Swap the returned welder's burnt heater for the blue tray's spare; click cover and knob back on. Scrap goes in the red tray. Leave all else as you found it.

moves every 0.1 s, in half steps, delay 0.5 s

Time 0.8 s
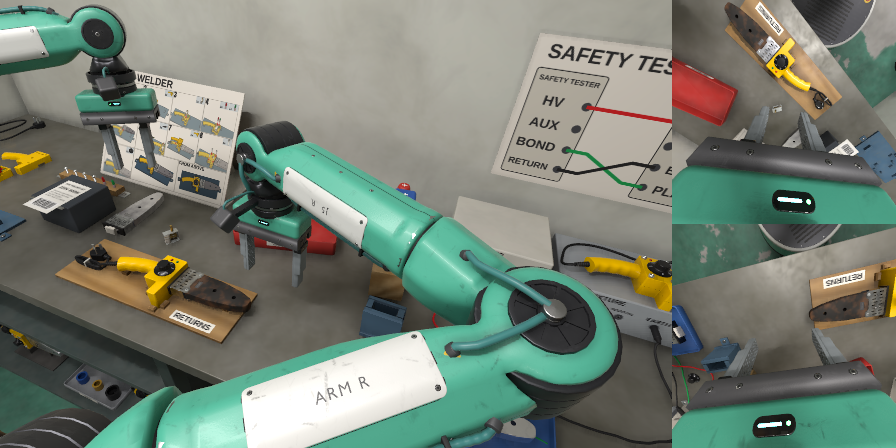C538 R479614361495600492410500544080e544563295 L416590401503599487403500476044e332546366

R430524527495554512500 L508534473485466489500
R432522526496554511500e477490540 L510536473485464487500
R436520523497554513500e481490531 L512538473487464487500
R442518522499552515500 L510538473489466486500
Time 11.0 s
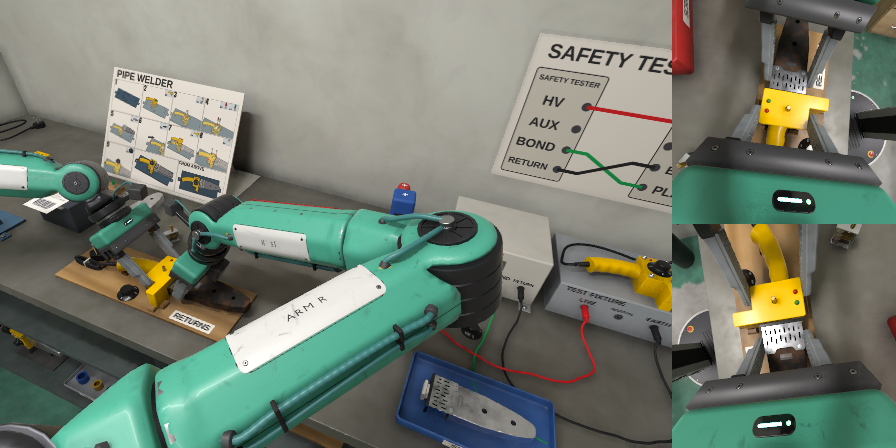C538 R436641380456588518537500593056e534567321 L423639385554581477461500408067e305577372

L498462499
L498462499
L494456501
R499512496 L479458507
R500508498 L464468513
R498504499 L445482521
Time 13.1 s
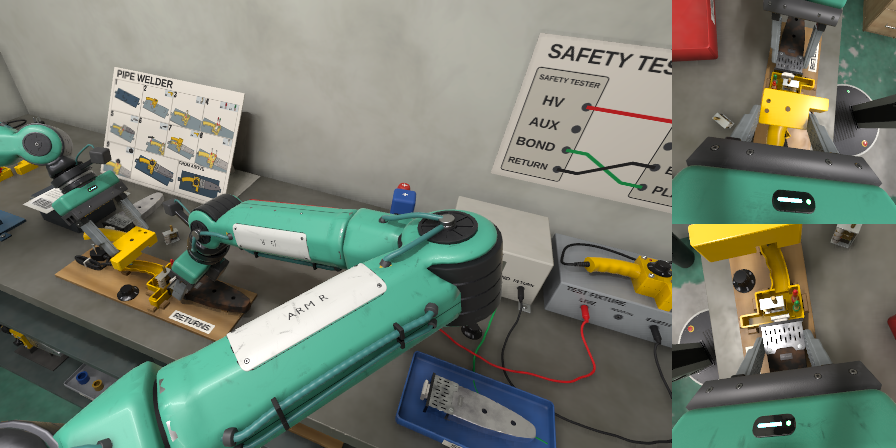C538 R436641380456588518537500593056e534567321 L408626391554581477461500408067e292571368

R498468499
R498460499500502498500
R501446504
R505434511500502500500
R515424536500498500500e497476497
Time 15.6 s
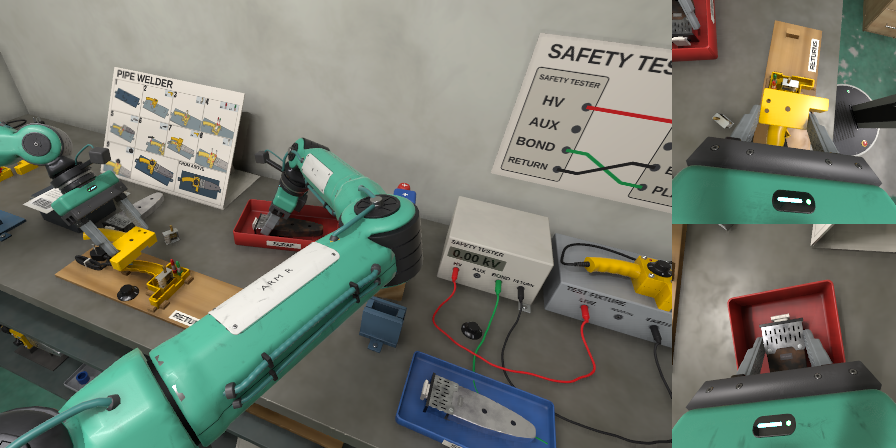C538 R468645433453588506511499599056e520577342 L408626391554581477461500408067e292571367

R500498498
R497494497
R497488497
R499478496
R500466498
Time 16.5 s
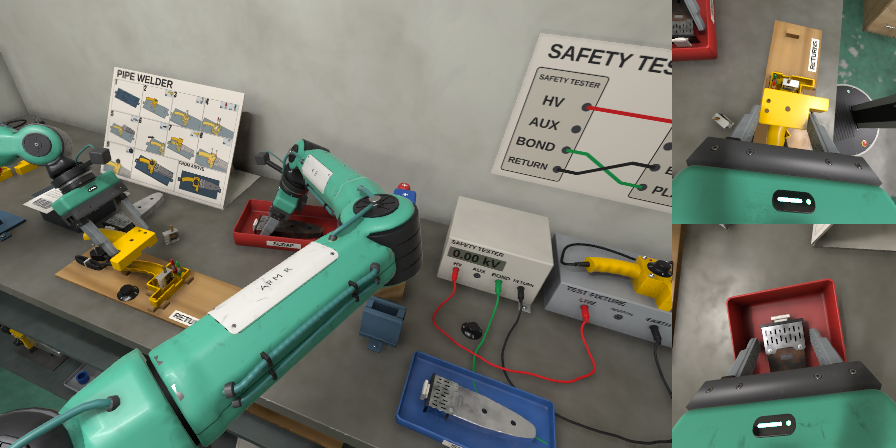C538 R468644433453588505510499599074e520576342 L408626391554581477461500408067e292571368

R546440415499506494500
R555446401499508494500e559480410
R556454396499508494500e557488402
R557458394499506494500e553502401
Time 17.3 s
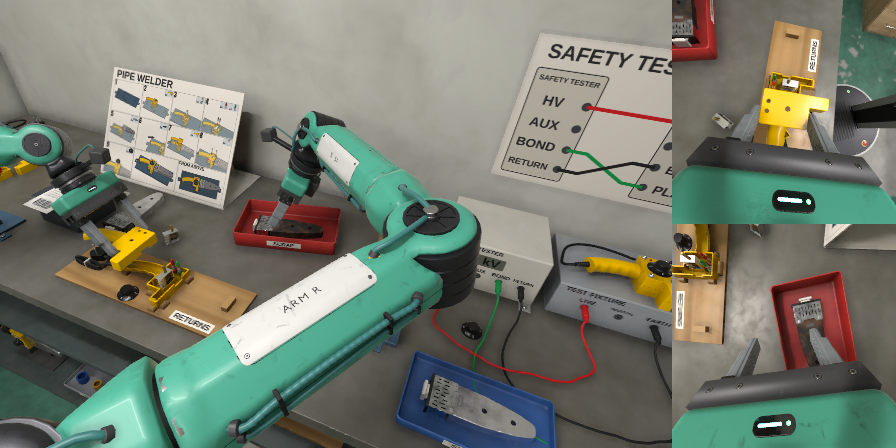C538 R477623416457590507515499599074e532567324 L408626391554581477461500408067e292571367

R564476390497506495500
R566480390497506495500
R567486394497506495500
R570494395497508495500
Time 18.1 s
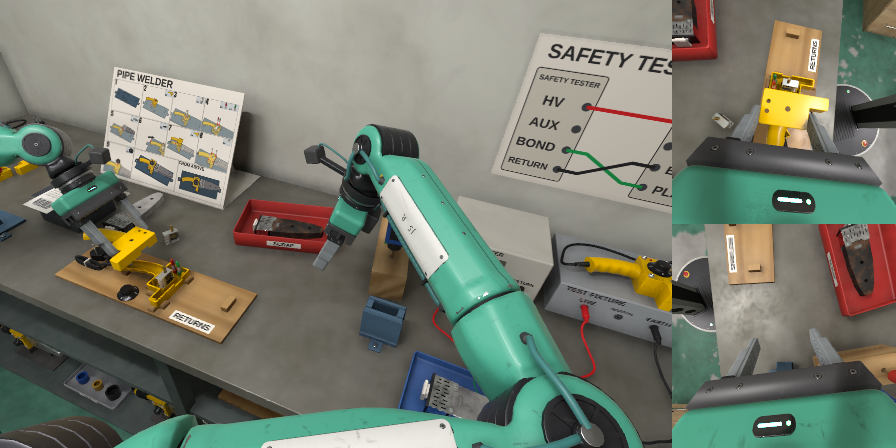C538 R504610371465593510525499597074e548581279 L408626391554581477461500408067e292571368

R585560424497506495500e479502410
R583564433497506495500e480486423
R578566440497508495500e479494437
R567560451497508495500
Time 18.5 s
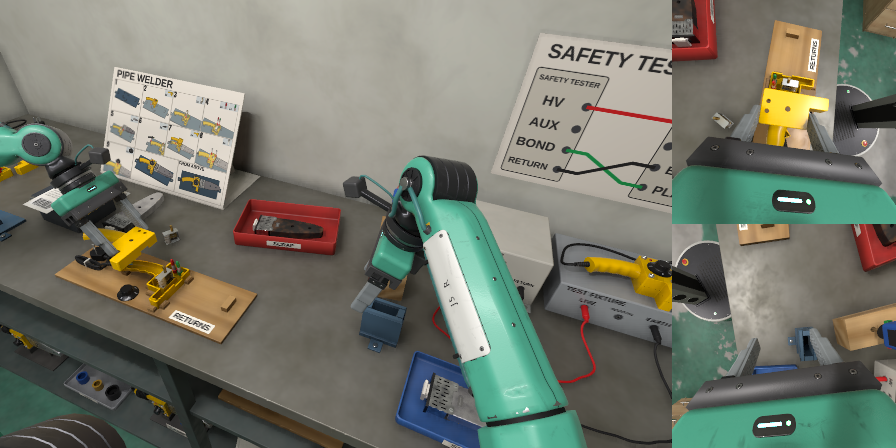C538 R522612348470595511531499595074e546598255 L408626391554581477461500408067e292571368

R547544466
R526524481500504498500
R512512491
R503504495
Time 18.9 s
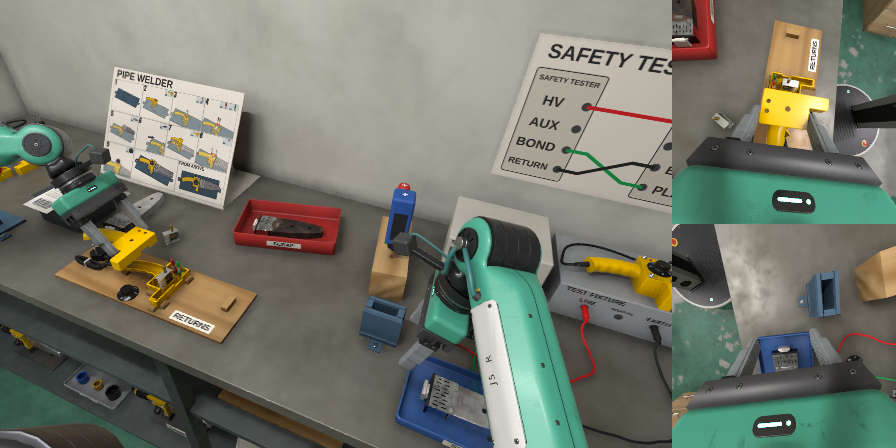C538 R540625333474596511536499593074e541600238 L408626391554581477462500408067e292571368

hold
R500498498
hold
hold
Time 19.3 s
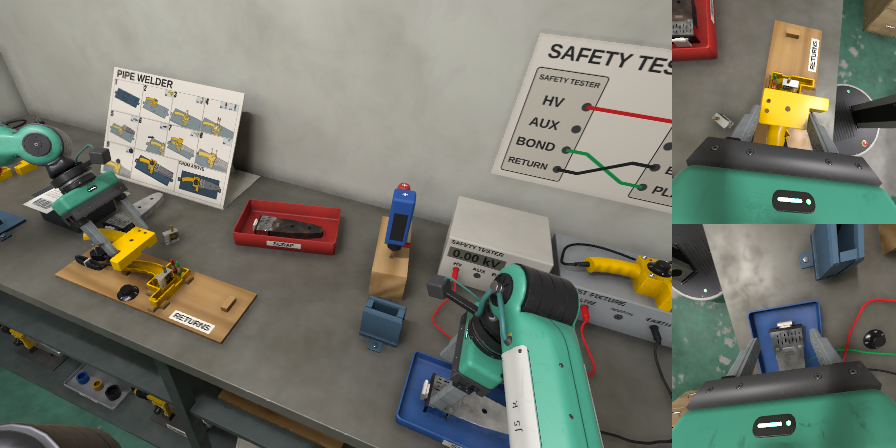C538 R549634327476596511540500592074e539600233 L408626391554581477461500408067e292571368

R505508497
R511520495
R511534493e500502500
R507540496500498498500e500504500
R503536497e500504502
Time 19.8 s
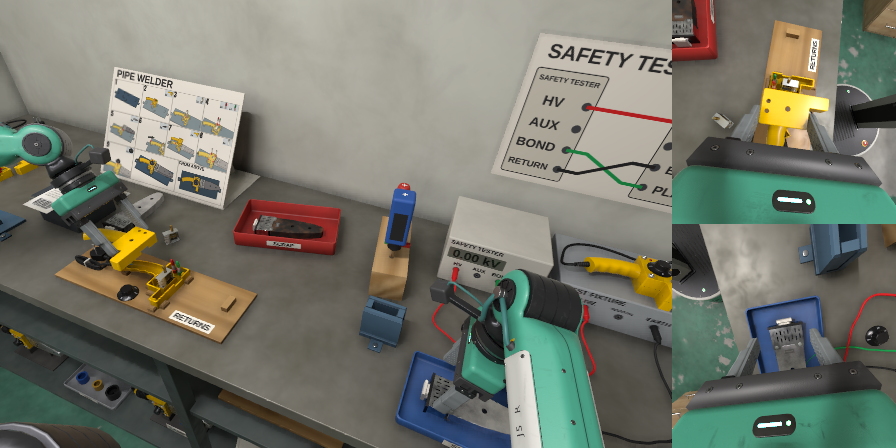C538 R550635327476597511540500592074e539600233 L408626391554581477461500408067e292571368

R500528498e500500502
R497514497e500500502
hold
R498498499
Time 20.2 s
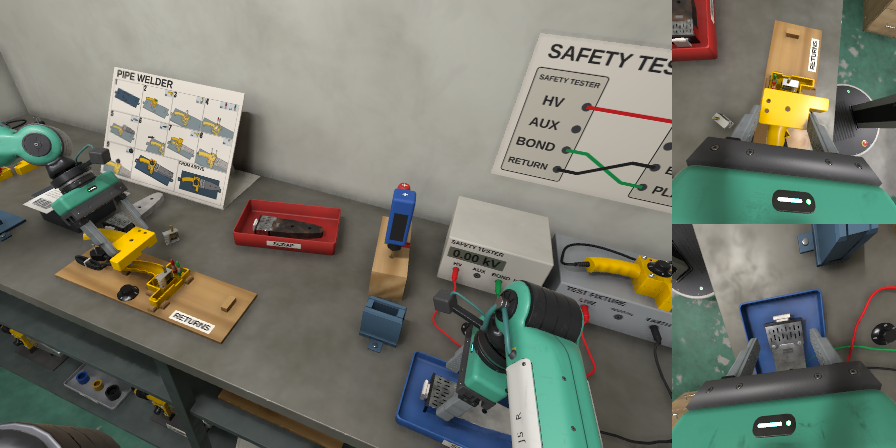C538 R552641326476597510539500592074e539600232 L408626391554581477461500408067e292571368

hold
R500498498500500500460
R500496498500500500460
R498496499500500500460
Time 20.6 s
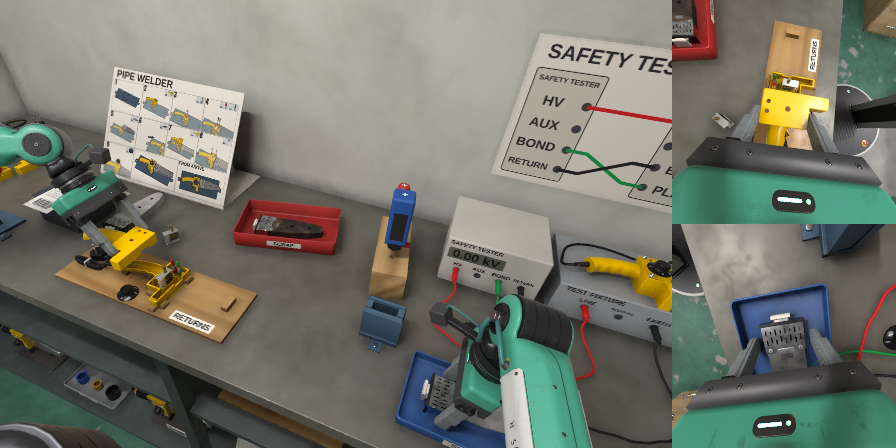C538 R552646326477597510539500592074e539601232 L408626391554581477461500408067e292571368

R498496499500500500490
R498494499500500500490
R498482499500500500490
R498468499
R494448501
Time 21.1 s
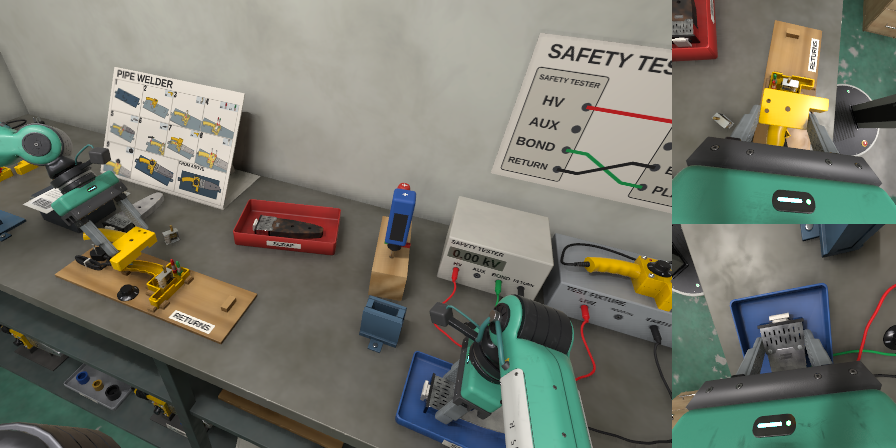C538 R553646326477597510539500592056e539601232 L408626391554581477461500408067e292571368

R485432506e508496517
R457420518e510500524
R431416531e516480531
R411422542e520462534
R402434546e522470548
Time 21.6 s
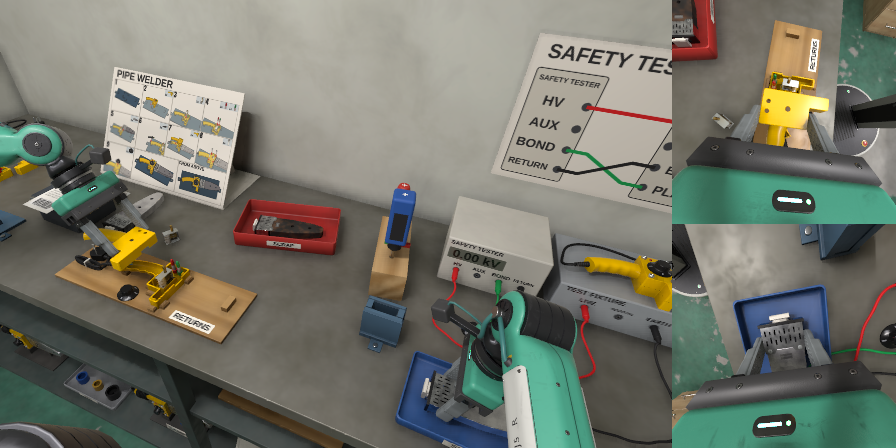C538 R552642326476597510539500592056e539600232 L408626391554581477461500408067e292571368

R397440549
R393444550
R392454548
R389458551502500501500
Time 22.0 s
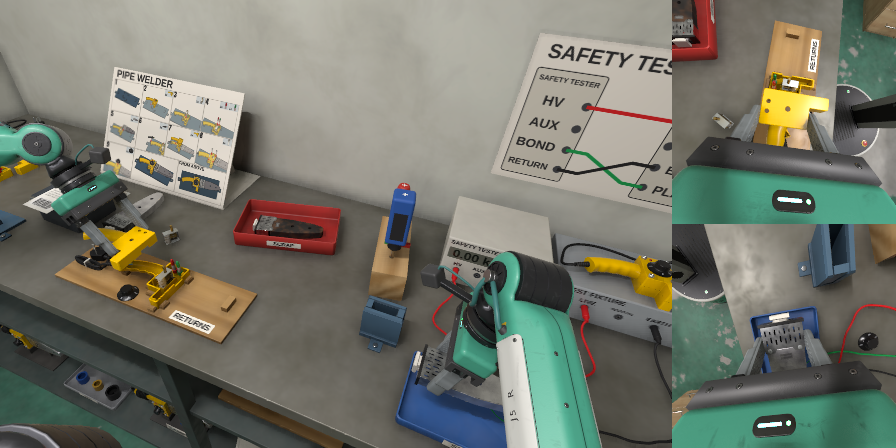C538 R542626331477597510539500592056e542596238 L408626391554581477461500408067e292572368

R387472551
R383486552
R382498550
R382506550
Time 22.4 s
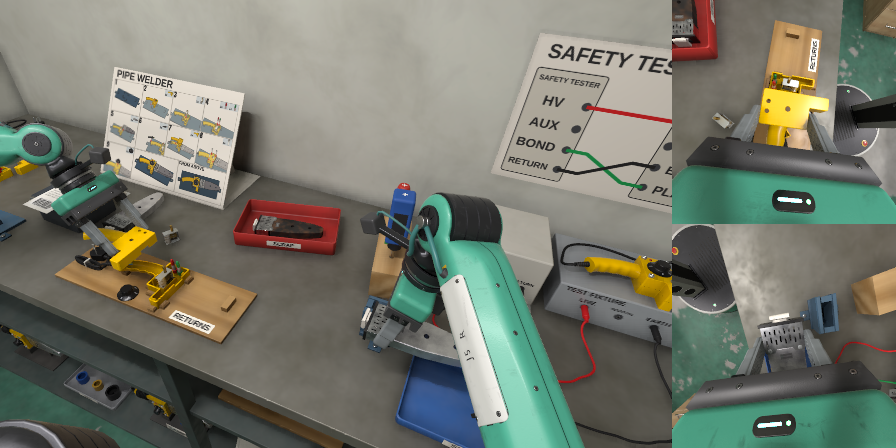C538 R521614341477597509539500592056e546591251 L408626391554581477461500408067e292571368

R383512552
R385514552
R386518549502498500500e478468616
R386522549e470468618
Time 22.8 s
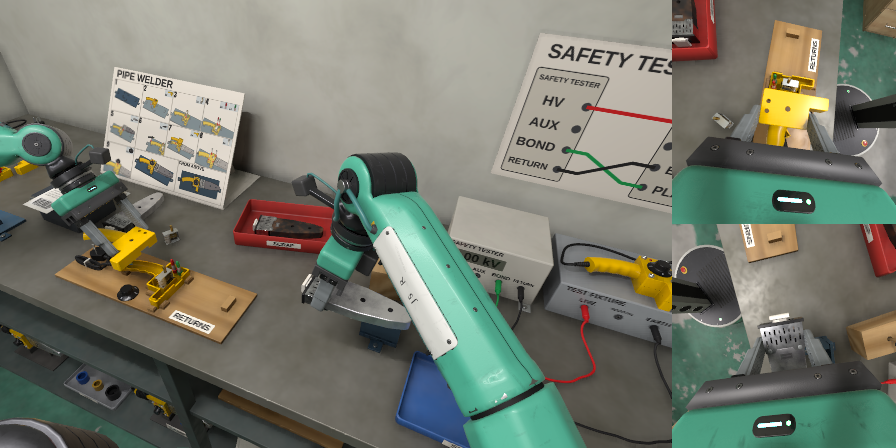C538 R497610352476597510539500592056e549584270 L408626391554581477461500408067e292571368

R386528549e461472620
R388536549e452478620
R396546545
R405556541
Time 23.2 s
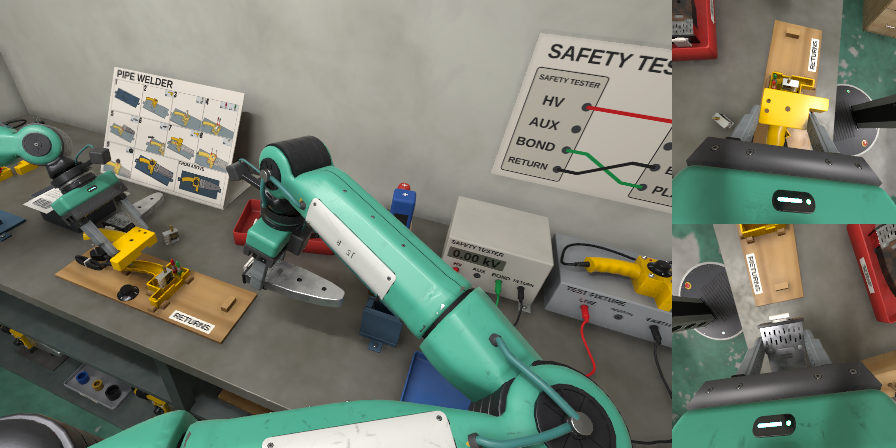C538 R476613362476597510539501592056e547580288 L408626391554581477461500408067e292571368

R433562528
R462558515
R487546505
R496530501
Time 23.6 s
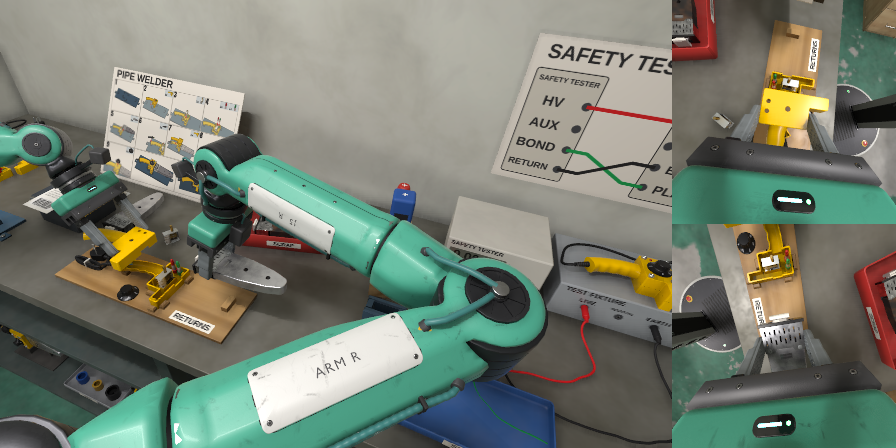C538 R449620374476597510538500593056e537573318 L408626391554581477461500408067e292571368

R498514499
hold
hold
hold
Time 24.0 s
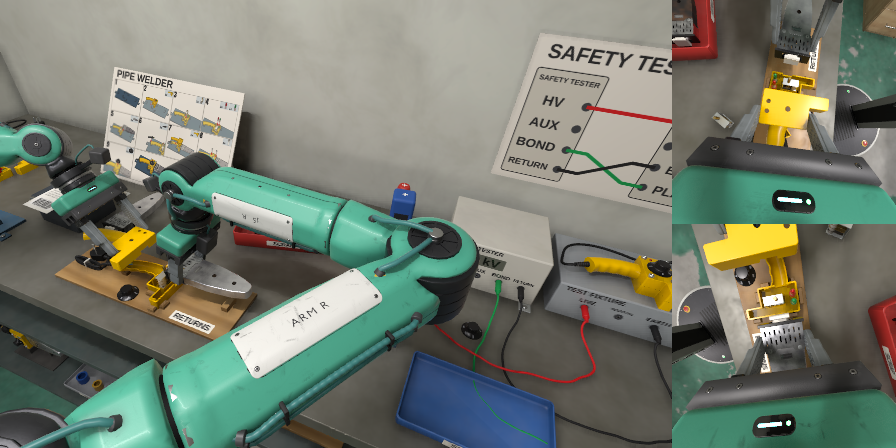C538 R437633379476597510538500592056e531577328 L408626391554581477461500408067e292571368

R500504498500498498500
R498512499497498497500
R496514499
R496510499
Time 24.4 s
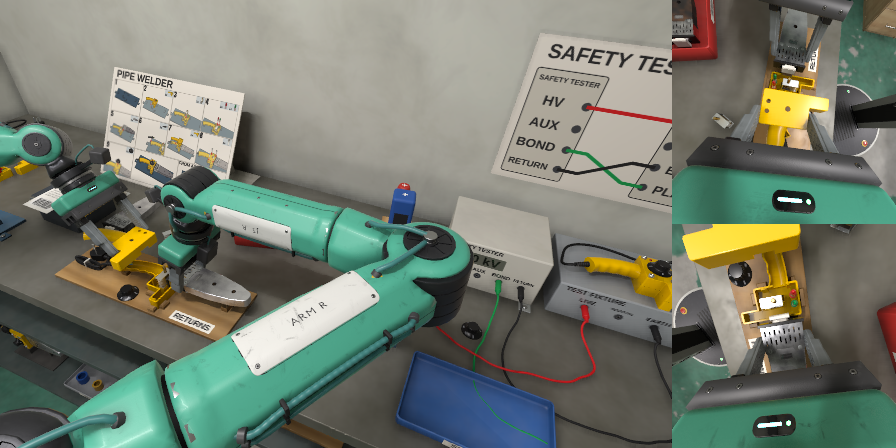C538 R437636379476596510538500592056e531578328 L408626391554581477461500408067e292571368

R498504499
R498500499
R496498499
R496500499
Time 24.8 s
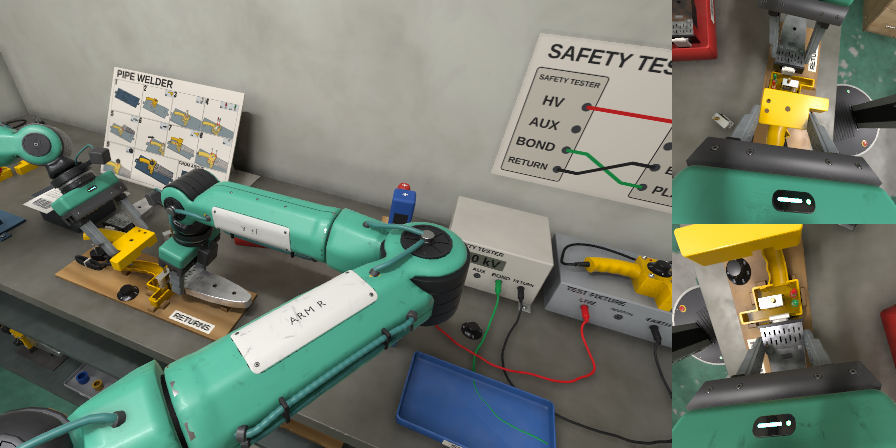C538 R437639379477597509537501593056e531578329 L408626391554581477461500408067e292571368

R498502499
R500504498e499496502
R500506498
R500508498
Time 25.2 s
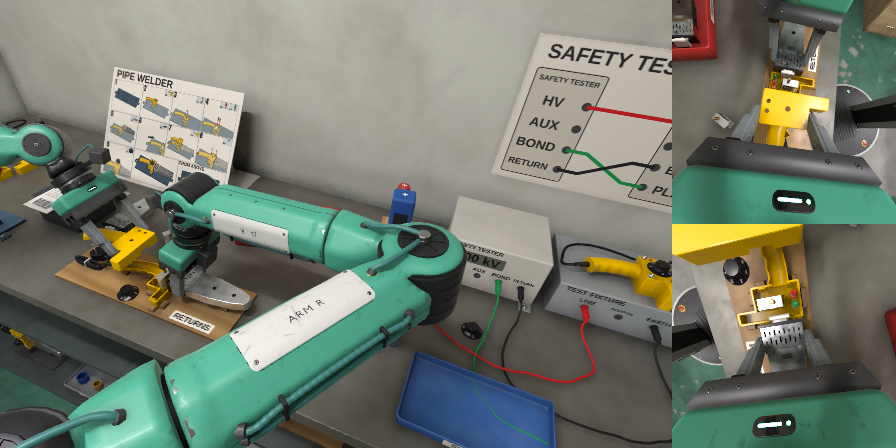C538 R436640380477597509537501593056e530579330 L408626391554581477461500408067e292571368

hold
hold
hold
R498500499502500501518
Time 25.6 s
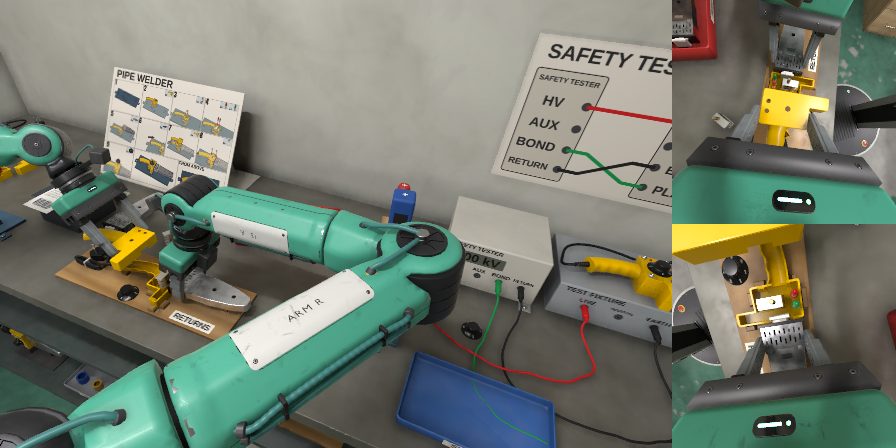C538 R436642380477597509537501593056e530579330 L408626391554581477461500408067e292571368

R498498499
R498496499
R499492496500500500500
R499480496
R501466498 L499498496
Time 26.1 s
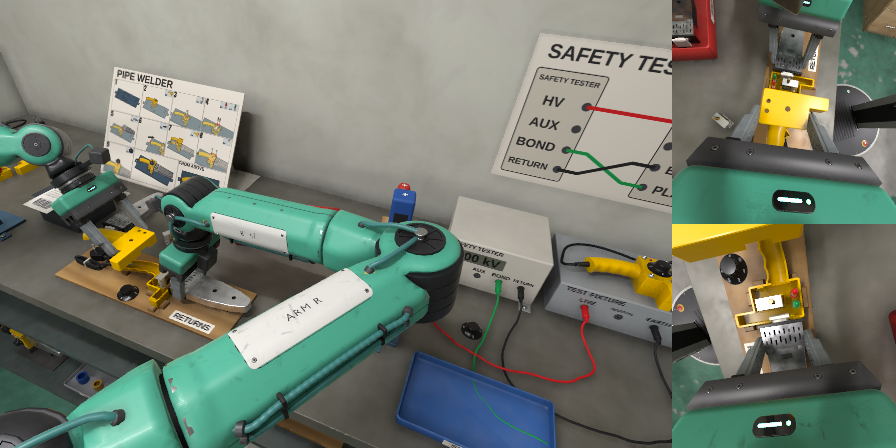C538 R436642380477597509537500593058e530579330 L408626391554581477461500408067e292571368

R513450493 L507498494
R531440484 L520498489
R557440472 L541496480
R578450465 L556498475502498500500
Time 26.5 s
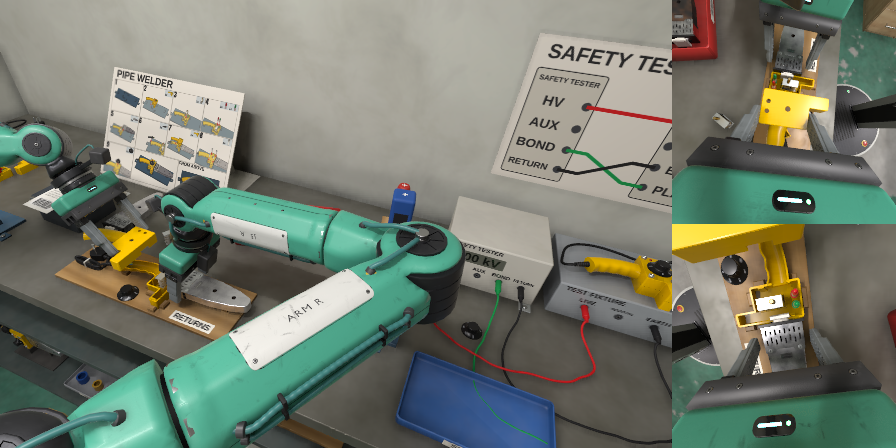C538 R436640379477597509537500593074e530579330 L408626391554581477461500408067e292571368

R586454463 L556506475501498498500
R578460465e538498417 L544518479
R557468472 L526530488
R535478482 L511534493e518516506
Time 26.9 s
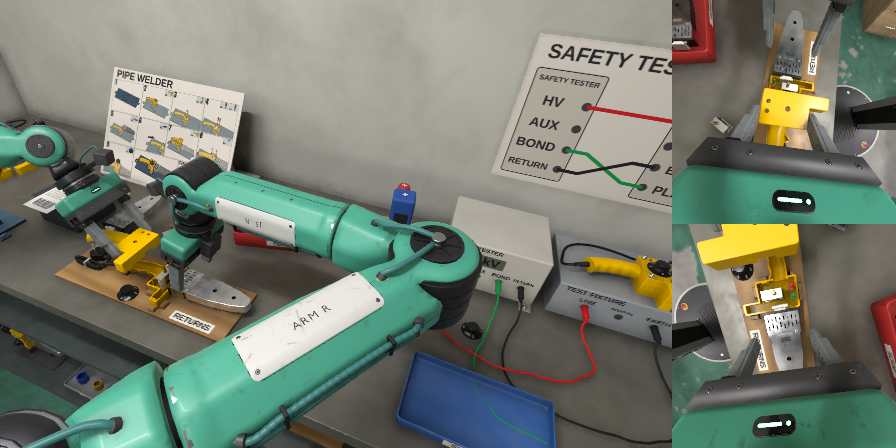C538 R441631378477597509537500593074e532576326 L411626390554581477461500408067e294571368

R515490492 L501530498e509516504
R503496497 L500524498e507510503
L497514497e502510501
hold
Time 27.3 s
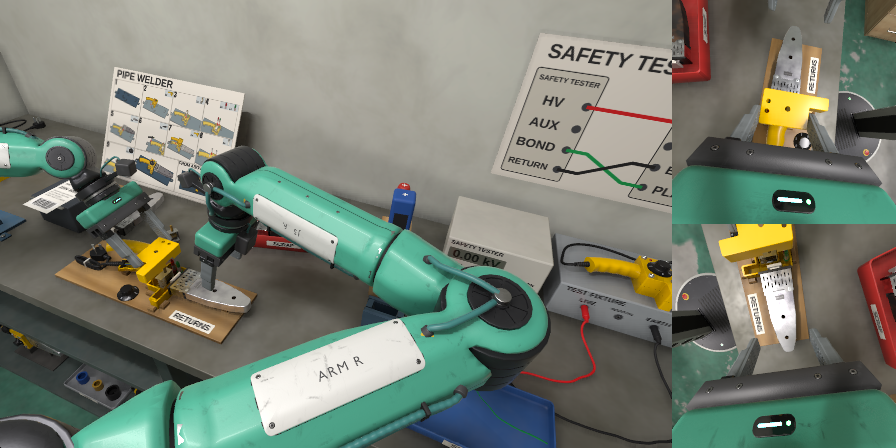C538 R459621370476597510537500593074e543576305 L423630385555581478462501407067e303572371

hold
hold
L498500499
L498504500500502500500
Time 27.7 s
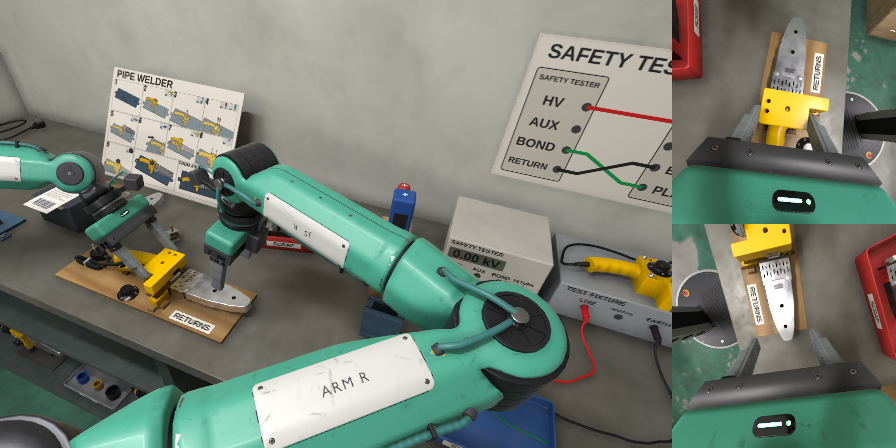C538 R462620369477597509537500593074e543576303 L423635385555580478462500407067e304574371

L498506499
L498506499
L498506499
L498506499
L498506499
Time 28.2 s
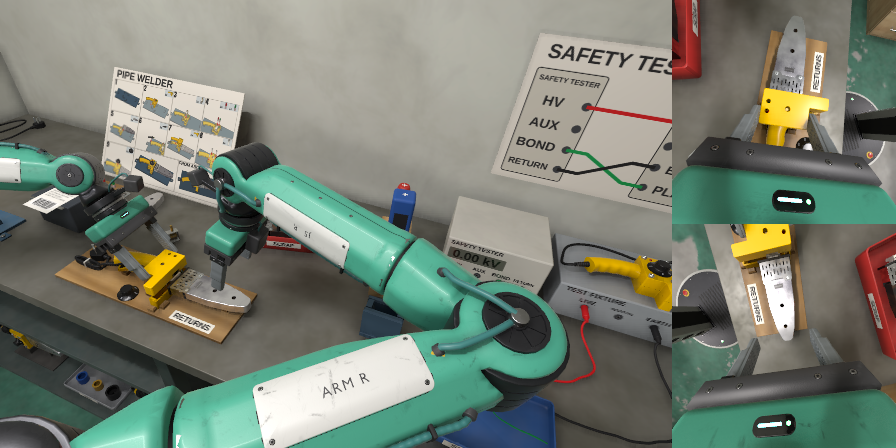C538 R462620369477597509537500593074e543576303 L423635385555580478462501407067e304575371

L498506499
L498504499
hold
hold
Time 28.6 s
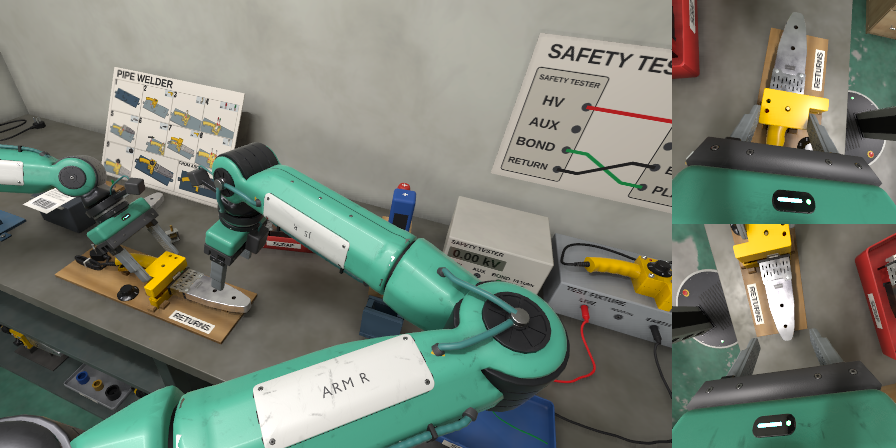C538 R462620369477597509537500593074e543576303 L423637385555580477461501408067e304576371

L500506498
L500514498
L500518498
L498522499
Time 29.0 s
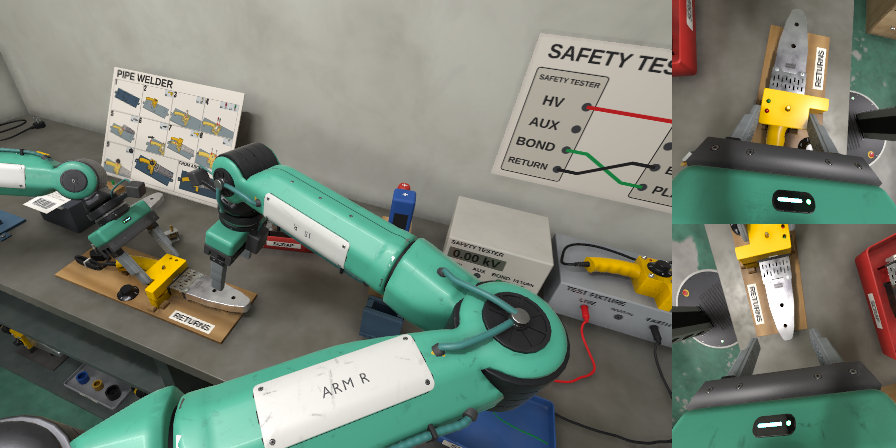C538 R461620369477597509537500593074e543576303 L423638385555581477462500408067e304577371

L498526499
hold
L498510499
L498496499
